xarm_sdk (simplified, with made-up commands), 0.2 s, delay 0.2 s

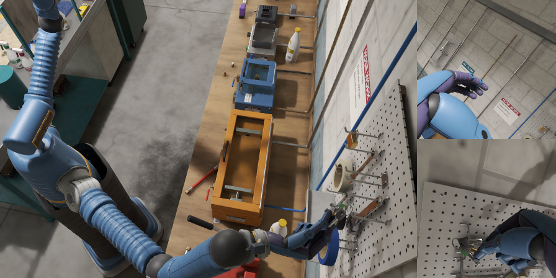R 436 -1025 1875, 95 -2 32, 15 -86 -50, 0, tips 15 43 143, 14 53 142, 6 37 66, -9 36 57. L 433 61 2017, 5 -100 -8, -99 -5 -9, 116, tips 15 27 139, 23 -111 142, 6 -111 142, -11 -112 137. Camera 90 -1053 2594, 33 43 -84, 75 -66 -4
right.set_servo_cartesian([436.5, -1024.6, 1874.6, -57.3, -53.9, -118.8])
right.set_gripper_position(0)
right.move_thumb(15.2, 42.6, 142.7)
right.move_index(14.0, 53.5, 141.9)
right.move_middle(6.1, 36.8, 66.1)
right.move_ring(-9.4, 35.7, 57.2)
left.set_servo_cartesian([433.0, 61.3, 2017.0, -131.3, -82.9, -135.9])
left.set_gripper_position(850)
left.move_thumb(15.1, 26.8, 138.8)
left.move_index(23.1, -110.9, 142.2)
left.move_middle(6.0, -110.8, 142.1)
left.move_ring(-10.5, -111.5, 137.5)

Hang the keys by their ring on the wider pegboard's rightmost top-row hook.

right.set_servo_cartesian([443.1, -1034.2, 1856.0, -56.5, -54.2, -119.6])
right.move_thumb(14.5, 71.9, 135.4)
right.move_index(19.9, 23.9, 125.6)
right.move_middle(6.4, 37.4, 65.6)
right.move_ring(-9.4, 35.7, 57.1)
left.set_servo_cartesian([432.0, 61.9, 2017.3, -130.4, -82.9, -136.8])
